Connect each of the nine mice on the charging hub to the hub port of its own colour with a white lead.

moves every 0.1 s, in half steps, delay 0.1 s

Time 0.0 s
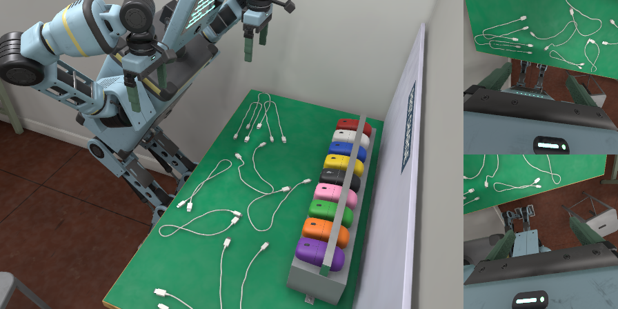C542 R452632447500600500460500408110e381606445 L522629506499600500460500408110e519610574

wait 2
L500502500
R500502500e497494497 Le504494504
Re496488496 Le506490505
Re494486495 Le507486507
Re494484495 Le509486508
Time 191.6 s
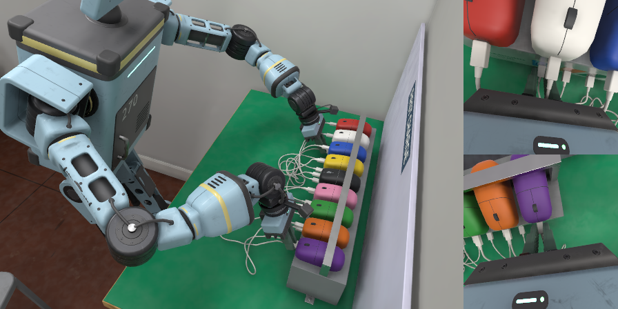C542 R545698385539591484462500408011e458650353 L589719498548585480462500408014e512646561

hold
L503498497
hold
R503500497500500500515 L503498497499500499514
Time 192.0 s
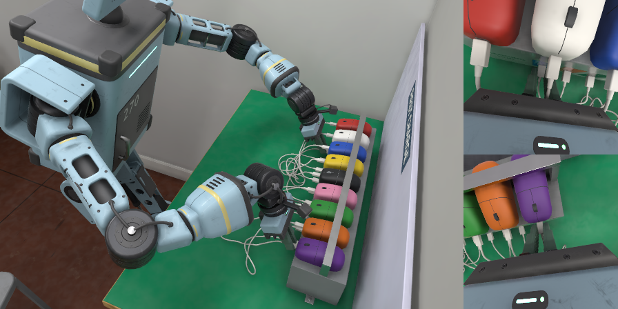C542 R545698385540590484462500408011e458650353 L589719498549585480462500408014e512646562

hold
hold
hold
R499498501499500499519 L497498500
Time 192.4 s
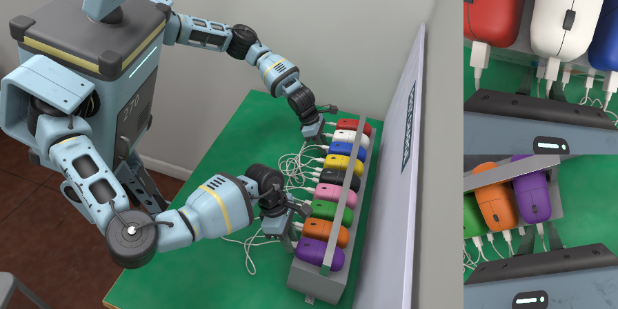C542 R545698384540590484462500408026e458650353 L589719498549585479462500408028e512646562

R497492503 L493490502
R494484503 L489478503
R487470507 L485454505
R481460512 L480436506
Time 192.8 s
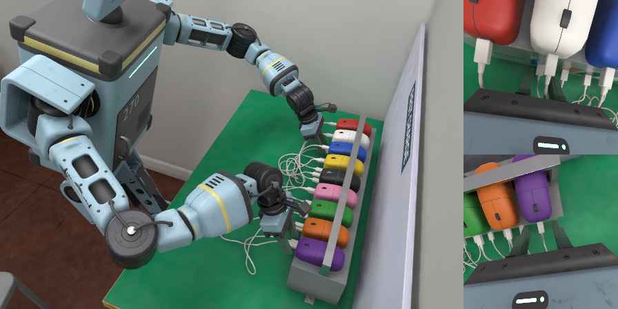C542 R544696385541590483462500408045e457649352 L587715498549585479462500408028e511644565

R476454519500500497500 L480422509e498458531
R475454523 L486420512501500501500e498456528
R474456525499500499500 L501420520502500504500e499458521
R474460528499500499500 L511430529503500508500e500464517
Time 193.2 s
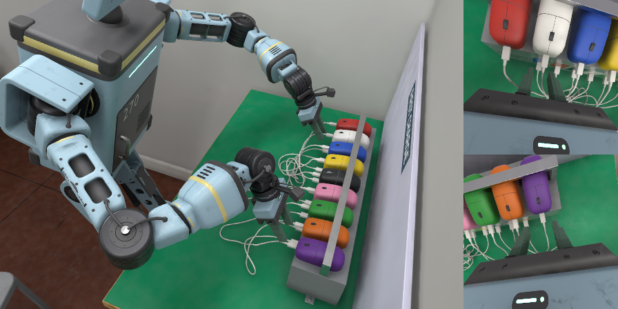C542 R539686389542589483462500408045e457646351 L584699500549585480462500408028e511636571

R473460532 L525448546505500510500e500470511
R473464532 L534478557505500510500e500484506
R477466530 L535504550503500508500
R479478525500500500500 L526528536502500507500
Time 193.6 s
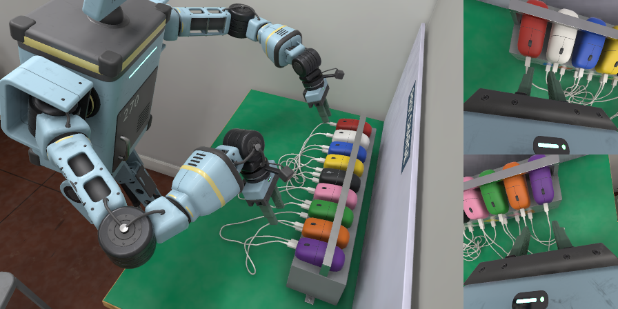C542 R533678396543589482462500408045e458644351 L590690510543588482462500408028e511632573

R486486517 L516532518502500504500
R492490512 L509522505
L503510500
R499498501
